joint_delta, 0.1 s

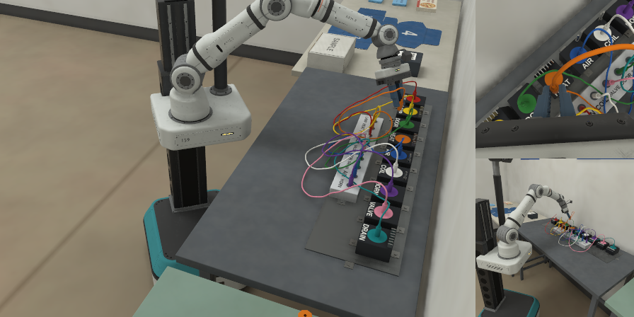R joints -70 43 68 -33 54 73, 403 646 174, 51 12 -85, 23 -97 0, 12. Torso joints 479. Base. Camera 1651 -252 994, -78 21 -59, 26 96 0

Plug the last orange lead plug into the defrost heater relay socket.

R511531513445433522488 B500500500
